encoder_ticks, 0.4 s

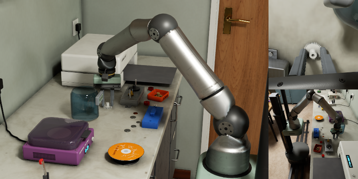R joints 16 38 -21 86 14 59 34, 541 -291 20, 0 0 -100, 96 26 0, 26. Torso joints 369. Camera 77 1369 752, 19 -91 -36, -98 -21 1
2232,2477,1813,3029,2211,2716,2439,26,369

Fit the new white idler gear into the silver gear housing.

2237,2471,1820,3026,2204,2722,2410,0,370
